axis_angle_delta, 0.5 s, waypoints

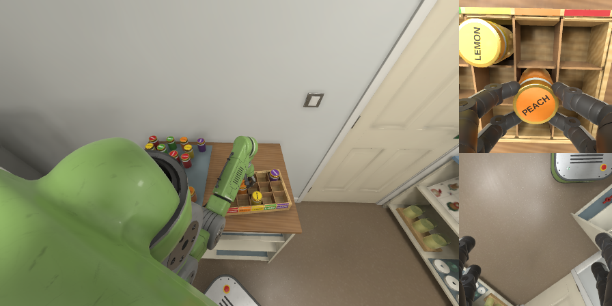R 379 -370 1065, 0 0 -100, 0 100 0, 126, tips 18 -74 147, 18 74 147, -18 74 147, -18 -74 147. L 463 304 972, 0 -1 -100, -73 68 -1, 32, tips 19 24 146, 18 -24 146, -18 -22 146, -18 22 146. Base. Head 42 47. Camera 92 53 1669, 51 46 -73, 67 -74 0

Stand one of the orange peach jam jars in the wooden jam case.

right position: 0.0 0.0 0.0
left position: 0.0 0.0 -1.4; rotation: 0.39 -0.92 -0.06 0.3; gripper: 3.3; thumb: 0.0 0.1 0.0; index: 0.0 -0.1 0.0; middle: 0.0 -0.1 0.0; ring: 0.0 0.1 0.0
base: 0.0 0.0 0.0
head: -0.1 0.0
